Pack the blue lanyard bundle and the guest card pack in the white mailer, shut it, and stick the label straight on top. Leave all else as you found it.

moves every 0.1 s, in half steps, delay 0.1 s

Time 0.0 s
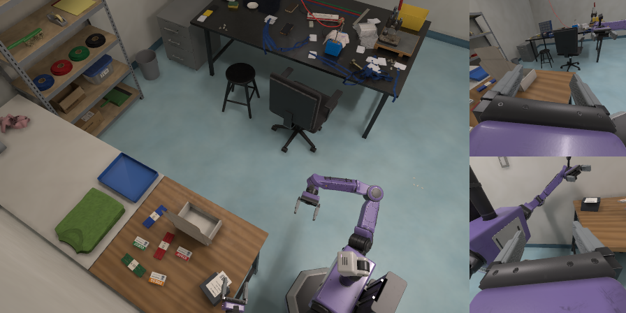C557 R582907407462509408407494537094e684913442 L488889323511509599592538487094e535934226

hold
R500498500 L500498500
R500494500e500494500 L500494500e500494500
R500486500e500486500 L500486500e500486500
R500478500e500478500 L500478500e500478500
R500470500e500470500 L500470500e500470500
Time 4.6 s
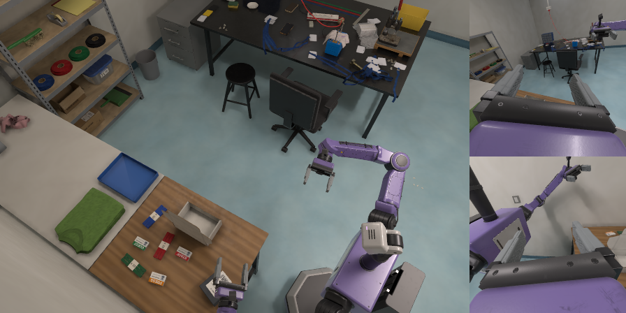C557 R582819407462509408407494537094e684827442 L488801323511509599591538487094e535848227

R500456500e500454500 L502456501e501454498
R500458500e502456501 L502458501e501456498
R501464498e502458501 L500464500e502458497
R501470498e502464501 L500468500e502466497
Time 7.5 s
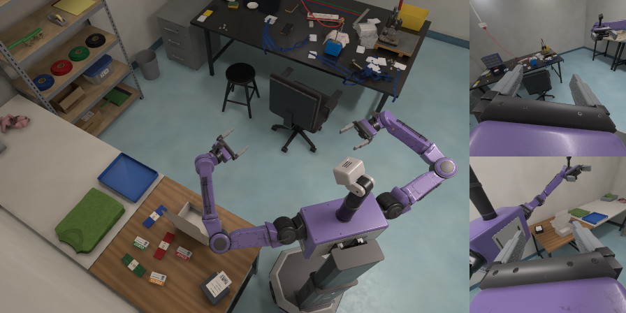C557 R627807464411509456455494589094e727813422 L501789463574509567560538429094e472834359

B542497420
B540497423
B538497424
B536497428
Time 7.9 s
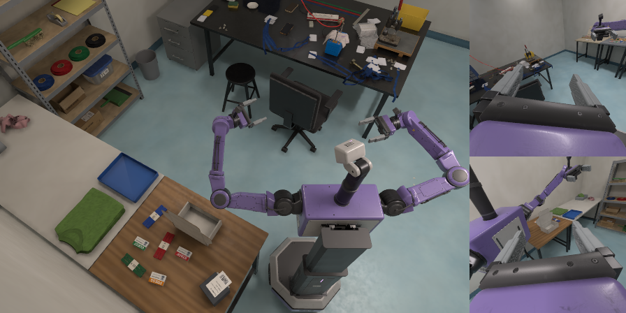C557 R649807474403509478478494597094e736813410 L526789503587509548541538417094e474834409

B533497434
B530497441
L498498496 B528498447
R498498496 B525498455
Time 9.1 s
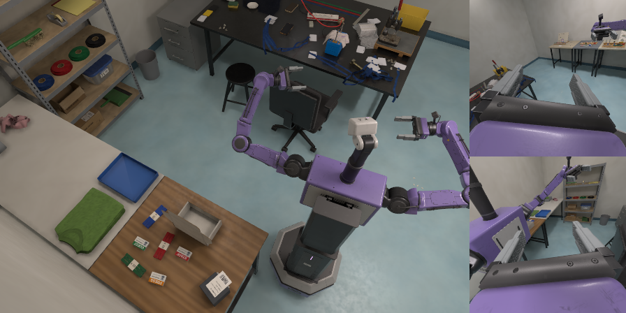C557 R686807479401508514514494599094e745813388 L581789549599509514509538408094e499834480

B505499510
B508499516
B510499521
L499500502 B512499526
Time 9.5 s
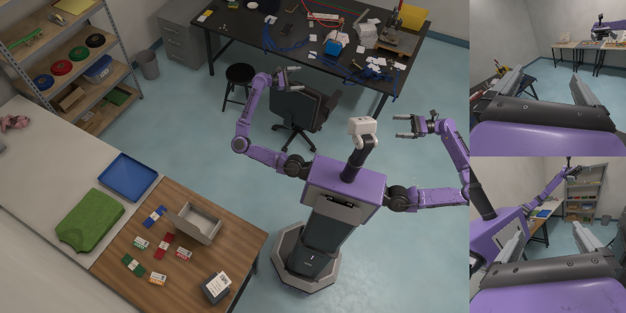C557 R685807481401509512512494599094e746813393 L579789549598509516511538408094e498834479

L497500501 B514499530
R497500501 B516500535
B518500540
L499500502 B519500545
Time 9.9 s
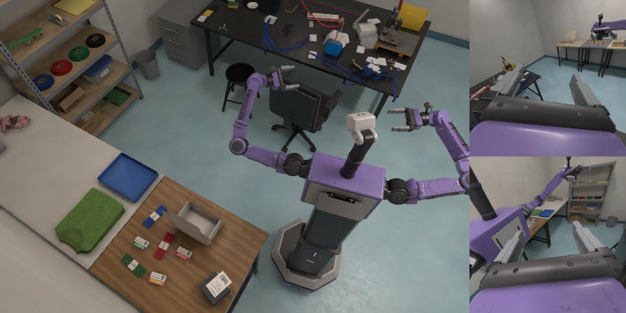C557 R681807492400509505504494600094e748813408 L570789552597509523518538409094e495834476

B521500549
B523501554
B526501558
B527501562
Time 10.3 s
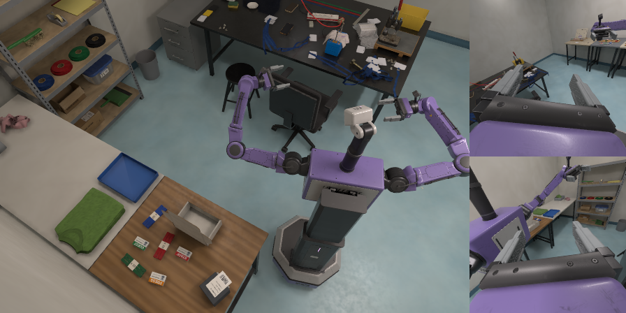C557 R674807508401508493493494600094e750813431 L557789554594509534528538412094e491834470

B529502566
R499500502 B530502571
L497500498 B532503572
B533503574
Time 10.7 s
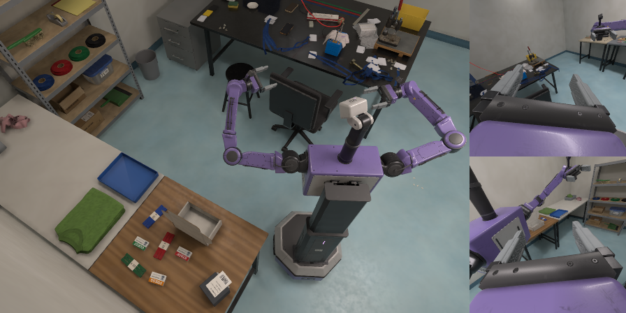C557 R660807528403508477477494597094e748813464 L537789555587509549542538418094e486834460

B535503576
R497500501 B537504577
B538504580
B539504580
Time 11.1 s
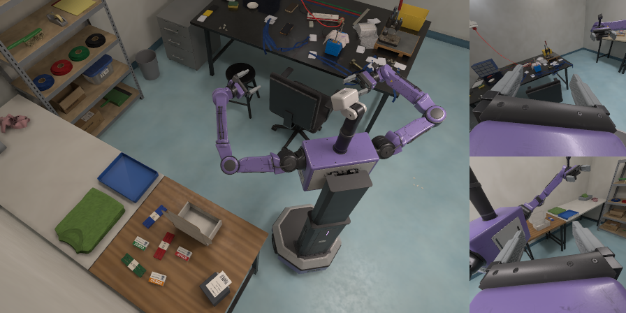C557 R639807548410508458458494590094e738813504 L513789549575509565558538428094e483834447

B540504580
B541505582
L498500499 B541505584
B542505583
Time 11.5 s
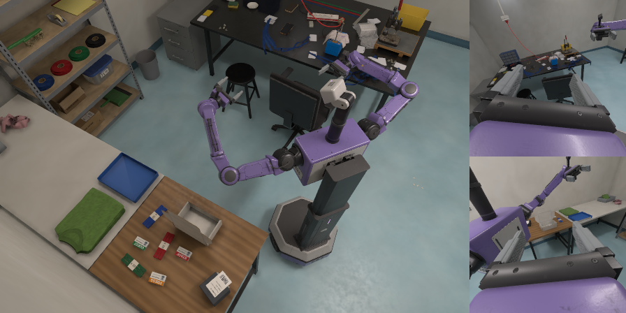C557 R610807566422508438438494578094e717812547 L488789538558509581573538444094e482834431

B543505582
B544505583
B545505584
B545505585
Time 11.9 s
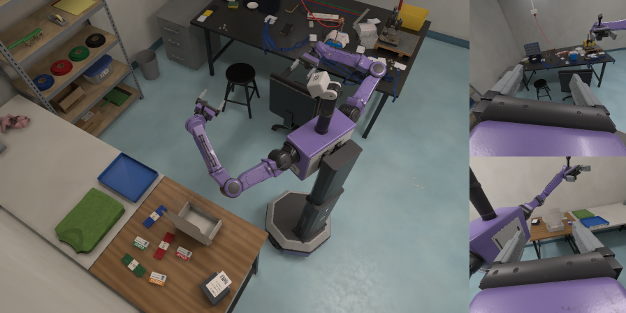C557 R576807578440508420420494560094e684812586 L464789520536509593585538464094e485834415

B545505586
B545505586
B546505586
B546505587
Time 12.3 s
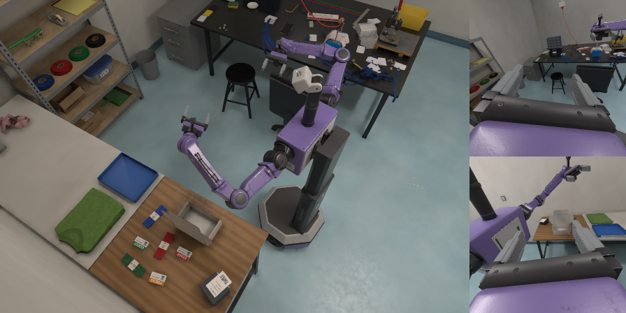C557 R537807581463508408407494537094e640812616 L445789495510509599592538487094e492834400

B546505588
B545505587
B545505586
B545505585
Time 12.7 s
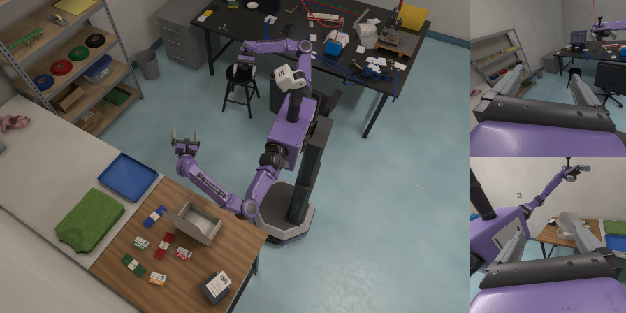C557 R499807573489508401401494511094e588812634 L432789466483509598592538512094e504834386

B545505584
B544505583
B544505581
B543504579
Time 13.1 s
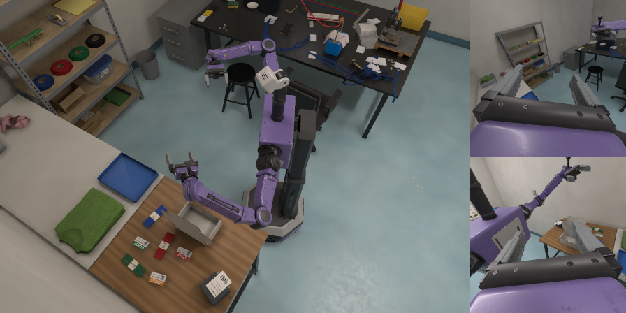C557 R464807555516508402402494484094e534812638 L428789434458509590585538536094e519834377

B542504576
B541504576
B541504575
B540503572
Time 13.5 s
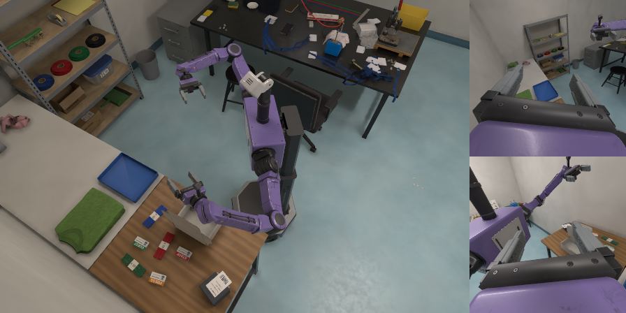C557 R437807530540508409409494460094e483812628 L432789404436509577573538556094e534834371

B539503569
B538503568
B537503567
B535502564
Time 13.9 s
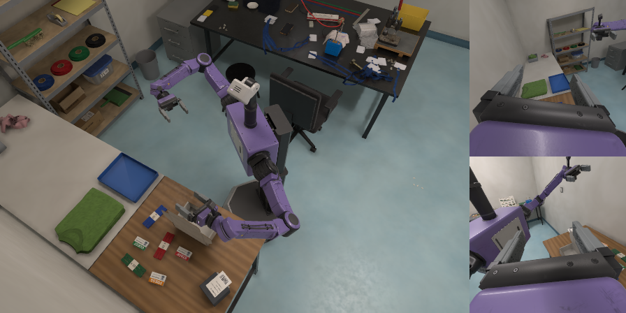C557 R419807506558508419419494442094e440812608 L441789382422509562560538570094e549834370

B534502561
B533502559
B532502557
L500500500 B530502553
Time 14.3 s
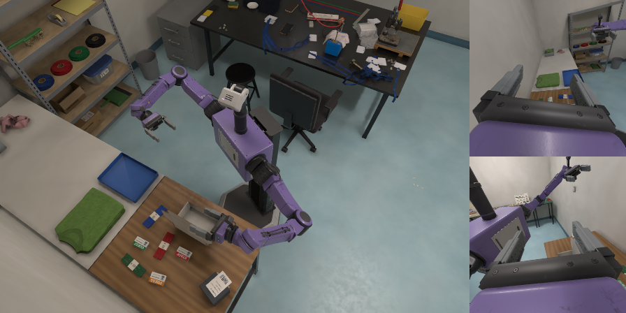C557 R406807474575509434434494425094e407812583 L456789359410509543542538582094e562834372

R502500501 B528501550
B526501547
B525501545
L501498503 B524501544
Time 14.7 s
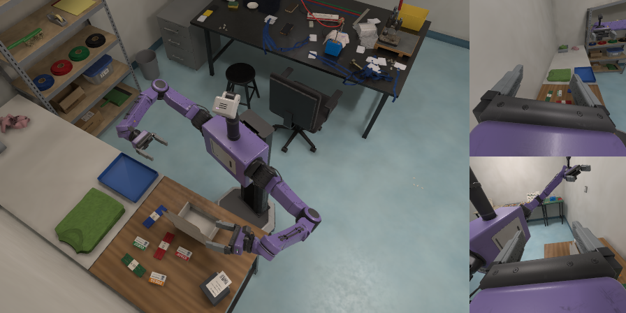C557 R402807453584509446446494416094e384813557 L468789345405509529530538588094e572834375

B522501540
B520501536
B518500533
R500498504 B517500530
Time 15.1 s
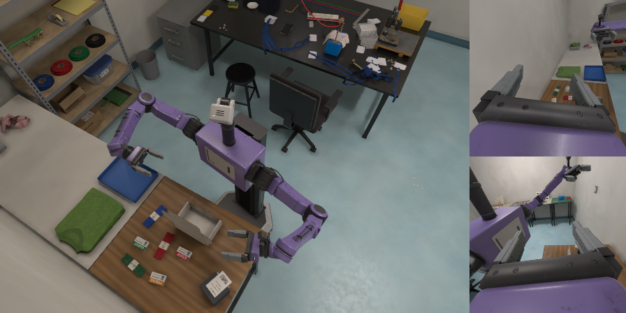C557 R401807431591509459460494409094e369813535 L482789335401509514516538591094e580834379

B515500528
L499500502 B513500526
B510500522
B508500519
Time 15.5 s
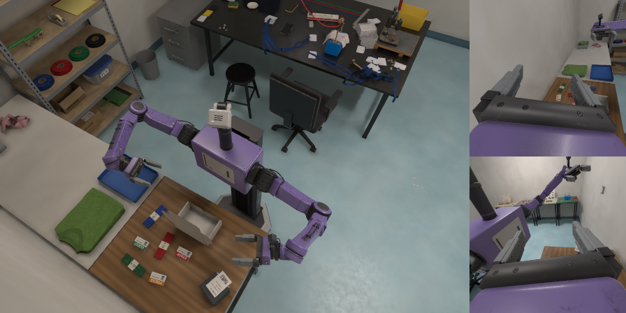C557 R401807419594509467467494406094e361813520 L490789329401509506509538592094e584834381

L499498502 B507500515
B505500512
B503500507
hold
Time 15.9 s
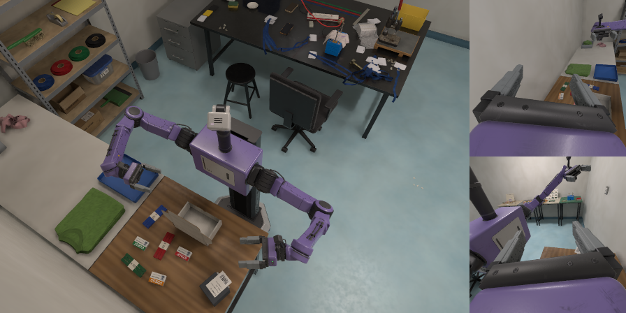C557 R402807413595509471471494404094e358813512 L495789327400509502505538592094e586834383

L501500503
R501500503
hold
hold
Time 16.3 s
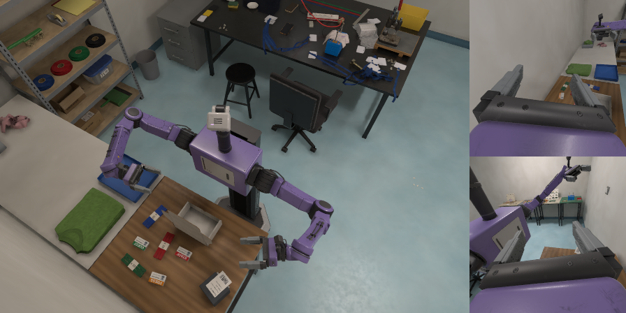C557 R402807412595509471472494404094e358813511 L495789327400509501504538592094e586834383

hold
hold
hold
hold
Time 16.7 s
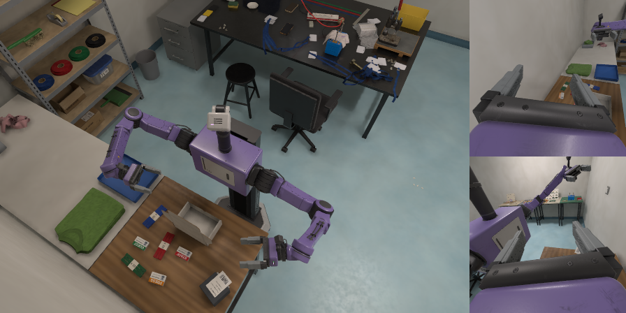C557 R402807412595509471472494404094e357813511 L495789327400509501504538592094e587834383

R500504500501500498500
R496516495503504495500
R491536492506510487500e491538511
R484558488510518480500e488564523
R479578488513526475500e491584534
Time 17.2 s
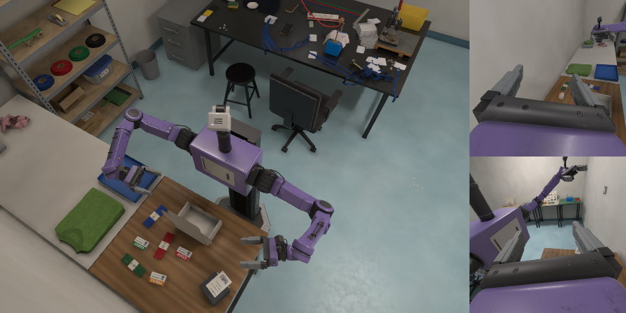C557 R402811411595504468468497405094e357815511 L496789327400509501504538592094e587834383

R472596488517534473500e499596548
R470608491519542472500
R467614496521550473500
R466614505521552477500e545582588 Le498500499
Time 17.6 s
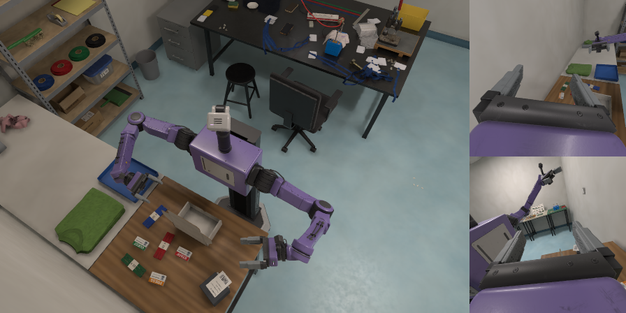C557 R396829409585493447449515416094e356832520 L495789327400509501504538592094e587834383

R466608514522554483500e557562588
R464598520522550487500e561540584
R466580521520544494500e559522573
R472562518516534496500
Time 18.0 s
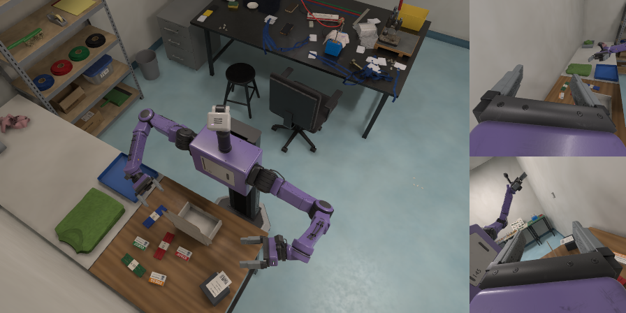C557 R390848411562493422427531440094e366845536 L495789327400509501504538592094e587834383

R483540513512524500500
R491522506
hold
R500502500
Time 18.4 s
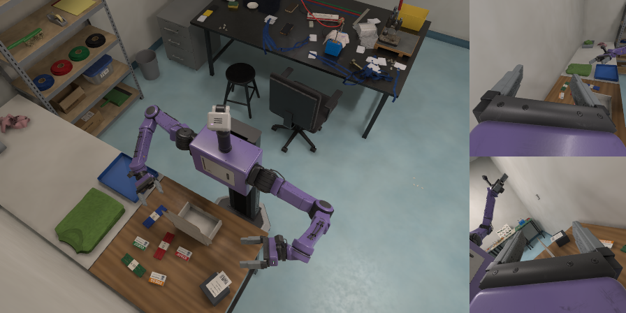C557 R387855414550498413419535453094e373846543 L495789327400509501504538592094e587834383

R500500500501500498500
hold
hold
R498500499
R492504493502504501500
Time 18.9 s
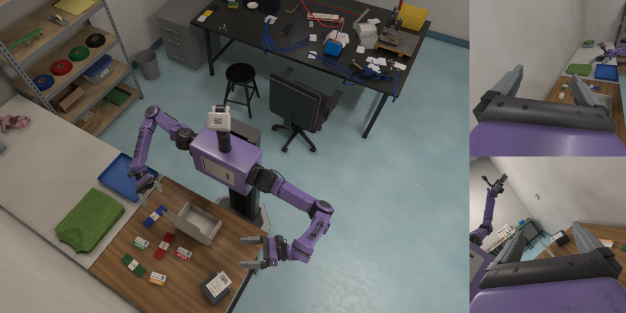C557 R387855414550498413419536453094e373846544 L495789327400509501504538592094e587834383

R483512485504510500500e491486495
R470524477509520501500e489480491
R456536469514526499500e484478488
R445550464521534501500e481476481
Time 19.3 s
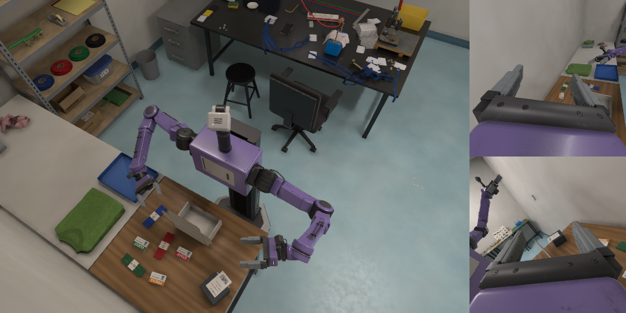C557 R384857411545500411417537459094e372844543 L495789327400509501504538592094e587834383

R435564461524538503500e475476476
R429582462530544504500e470474468
R426598467535546507500e466478463
R429614478541548509500
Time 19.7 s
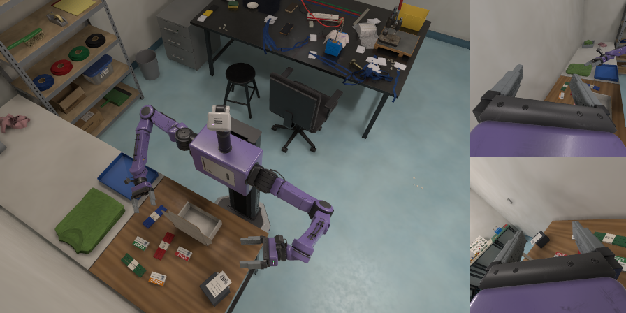C557 R373868404523514404410540484094e368840538 L495789327400509501504538592094e587835383

R435626491546546509500
R444638508551546508500
R456644522557542506500
R469644540560538506500
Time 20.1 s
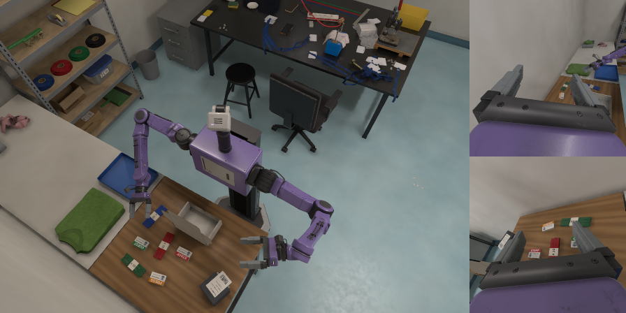C557 R361891402494541409409535521094e362838530 L495789327400509501504538592094e587834383

R486640554562532502500
R500630566561528500500e484526457
R513616571558524497500e488532465
R521600573553520497500e495540478
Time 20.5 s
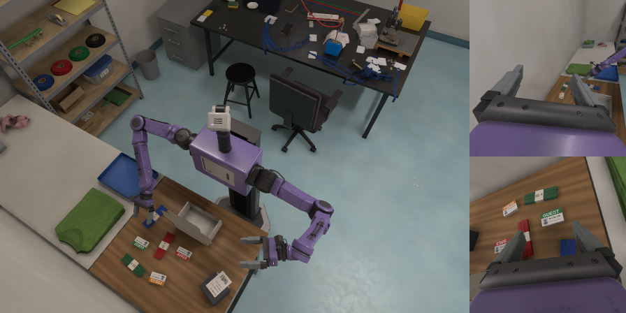C557 R357916410476571434416519551094e357842522 L495789327400509501504538592094e587835383

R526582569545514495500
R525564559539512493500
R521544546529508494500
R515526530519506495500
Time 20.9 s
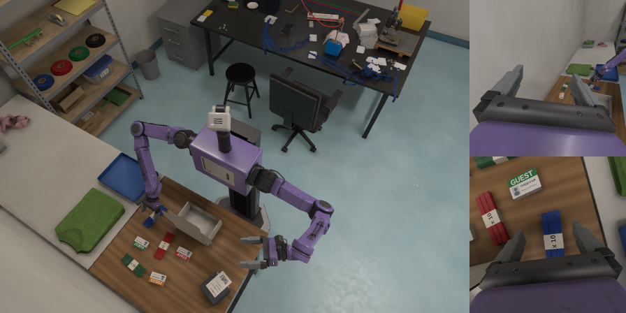C557 R361933423473588461422504563094e357848518 L495789327400509501504538592094e587834383

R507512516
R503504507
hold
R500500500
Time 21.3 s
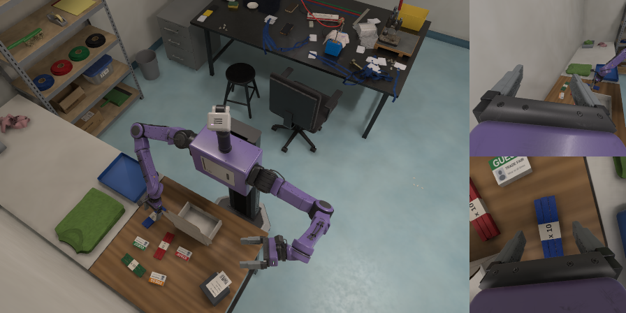C557 R363936427474591469424500565094e356849517 L495789327400509501504538592094e587834383

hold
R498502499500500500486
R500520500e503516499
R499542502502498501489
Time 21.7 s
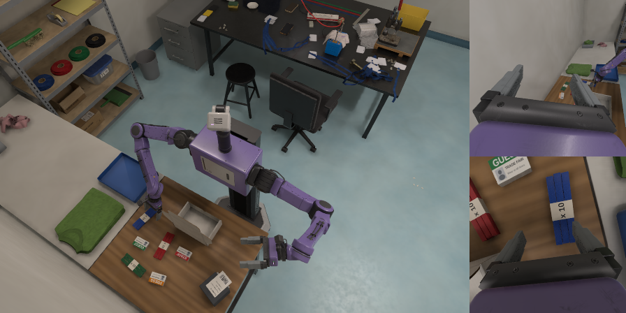C557 R363936427474591469424500565081e356849517 L495789327400509501504538592094e587834383

R499556502
R498554499
R500538500
R500524500500500500471
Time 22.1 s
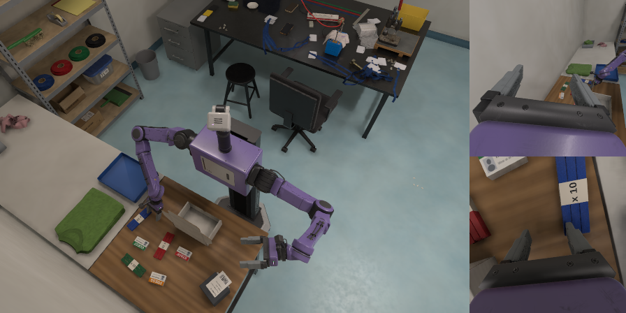C557 R363944427474591469423499564070e357854515 L495789327400509501504538592094e587834383

hold
hold
hold
hold
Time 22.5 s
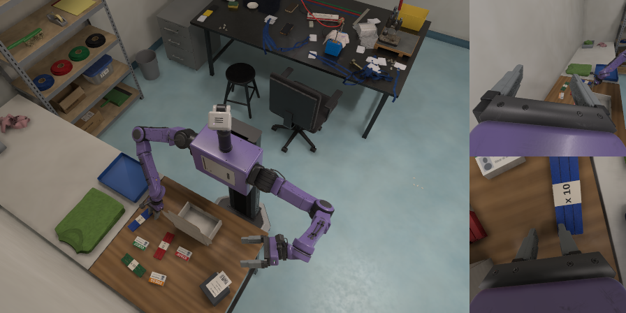C557 R362944427471591470424497565042e357855514 L496789328400509501504538592094e587834383

R502504497
R501482498497500493500
R497454501
R491426504
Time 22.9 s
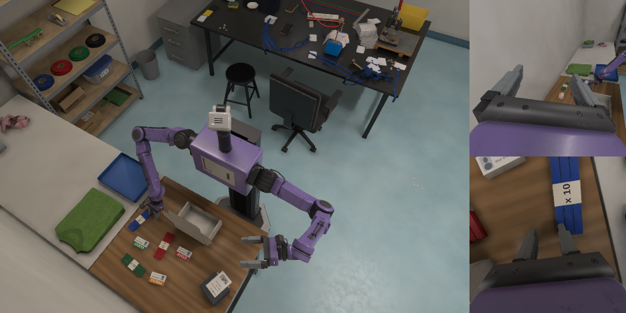C557 R362944427472591470424498564041e357854515 L495789327400509501504538592094e587835383

R490424508
R491438506
R492466505
R495486501
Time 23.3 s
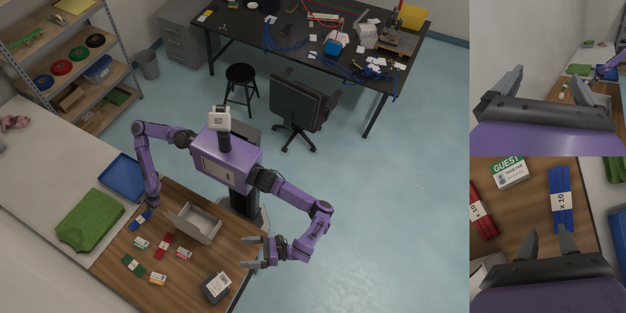C557 R361931428473591469424499565041e357847519 L496789327400509501504538592094e587834383

hold
hold
hold
R486500496500502500510
